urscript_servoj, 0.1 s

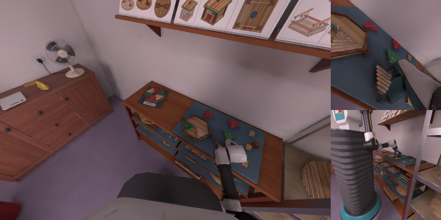R joints -11 12 105 -9 -64 36, 382 -336 845, -1 0 -100, 87 -49 -1, 49, tips 15 3 125, 15 91 125, 6 44 73, -10 40 65, -21 39 59. Torso joints 460. Base. Camera 67 5 1559, 65 8 -75, 12 -99 0
servoj([-0.1850, 0.2045, 1.8315, -0.1643, -1.1098, 0.6361])
rq_move(124)
set_thumb([0.015, 0.003, 0.125])
set_index([0.015, 0.091, 0.125])
set_middle([0.006, 0.044, 0.073])
set_ring([-0.010, 0.040, 0.065])
set_little([-0.021, 0.039, 0.059])
set_torso([0.460])
set_base([0.000, 0.000, 0.0000])

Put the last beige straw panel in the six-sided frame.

servoj([-0.1840, 0.2050, 1.8353, -0.1634, -1.1144, 0.6351])
rq_move(166)
set_thumb([0.016, 0.017, 0.124])
set_index([0.016, 0.078, 0.126])
set_middle([0.006, 0.044, 0.070])
set_ring([-0.010, 0.040, 0.062])
set_little([-0.020, 0.039, 0.056])
set_base([0.000, 0.000, 0.0002])
